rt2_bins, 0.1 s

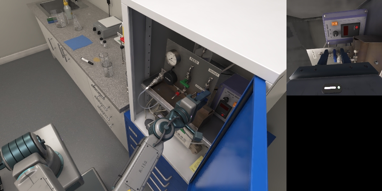R 674 -281 1242, 100 1 0, 0 0 -100, 40. Camera 219 -482 1732, 42 53 -74, 78 -62 0

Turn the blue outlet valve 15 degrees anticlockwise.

0 128 128 128 128 128 128 255
